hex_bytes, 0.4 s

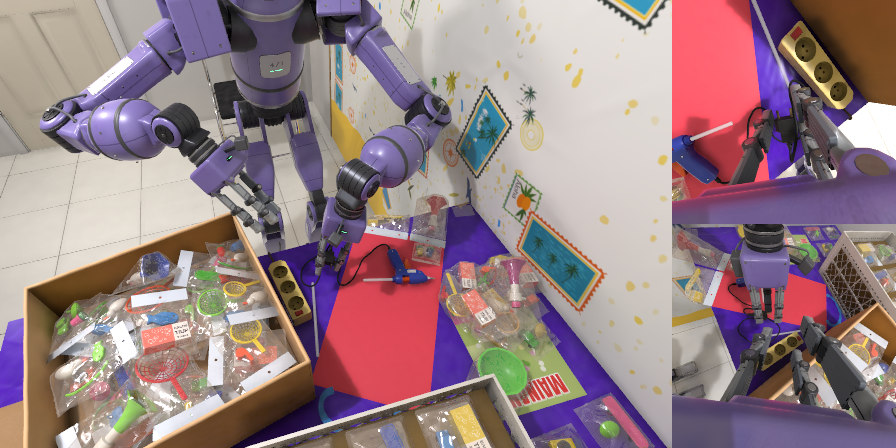R -155 592 562, 64 71 -28, -30 -10 -95, 36. L -21 750 549, -26 96 -13, -96 -25 10, 31. Camera 1568, -1 75 67, 100 1 0

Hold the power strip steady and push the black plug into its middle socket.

8457C68A27CD82A7F5B7280D7DE7A56FB8BA496FFF
